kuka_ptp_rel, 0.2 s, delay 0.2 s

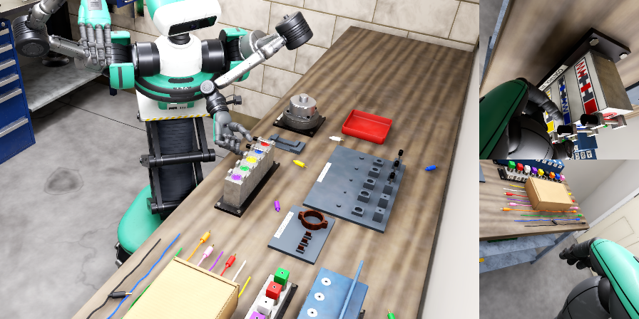R joints 153 59 -80 99 -81 109 -138, 429 -253 1239, 0 0 -100, 100 0 0, 96, tips 15 -12 123, 21 106 124, 4 106 125, -13 107 122, -28 104 102. L joints 145 27 -126 129 52 -81 -40, 545 122 980, 90 42 11, -21 22 95, 15, tips 14 -27 125, 15 -70 126, 7 -43 69, -10 -41 61, -22 -40 55. Torso joints 154. Base. Camera 1647 -268 1744, -78 26 -57, 27 96 7

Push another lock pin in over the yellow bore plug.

R: PTP_REL {A1 -0.02, A2 -0.30, A3 -0.05, A4 -0.09, A5 -0.03, A6 -0.02, A7 0.14}
L: PTP_REL {A1 0.43, A2 0.76, A3 4.36, A4 -1.05, A5 4.55, A6 -2.23, A7 3.81}
L: GRIP(13.8)
L: SET_index({index_x -0.8, index_y 2.7, index_z 0.0})
L: SET_middle({middle_x 0.0, middle_y -0.2, middle_z 3.1})
L: SET_ring({ring_x 0.0, ring_y -0.1, ring_z 1.0})
L: SET_little({little_x -0.4, little_y 0.1, little_z 1.2})
